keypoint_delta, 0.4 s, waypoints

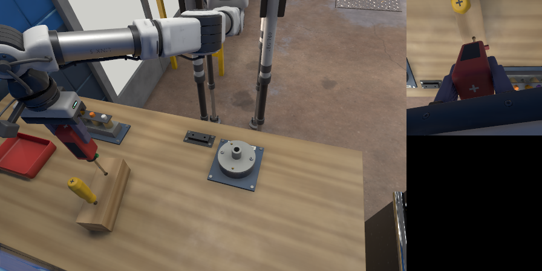R -333 435 336, -1 100 -1, -100 -1 10, 42. Base. Camera 681, -8 80 59, 100 10 0

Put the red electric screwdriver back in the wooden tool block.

R500529501488500501513501499 B500500500
